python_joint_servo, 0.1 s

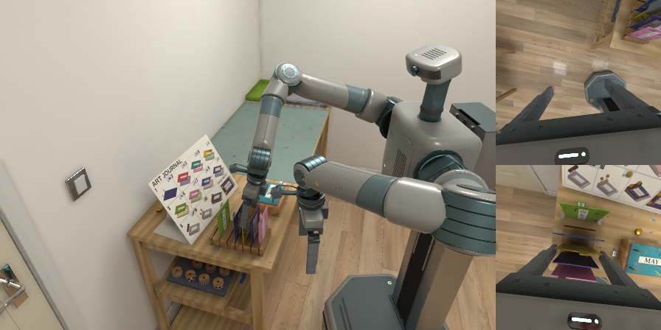R joints 113 7 -126 95 -80 58 -79, 636 -8 145, 19 -6 -98, -34 -94 0, 107. L joints 141 53 -134 124 113 -75 57, 473 312 288, 0 0 -100, 0 -100 0, 128. Torso joints 711. Base. Camera 612 986 1013, 1 -84 -55, -100 1 -4
right.servo_j([1.966, 0.116, -2.207, 1.657, -1.395, 1.015, -1.384])
right.gripper.move(0.107)
left.servo_j([2.453, 0.930, -2.341, 2.170, 1.977, -1.307, 0.989])
left.gripper.move(0.128)
torso.move(0.711)
base.move(0.000, 0.000, 0.000)

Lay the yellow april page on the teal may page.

right.servo_j([2.023, 0.138, -2.162, 1.662, -1.337, 1.071, -1.424])
right.gripper.move(0.095)
left.servo_j([2.454, 0.930, -2.341, 2.172, 1.977, -1.307, 0.990])
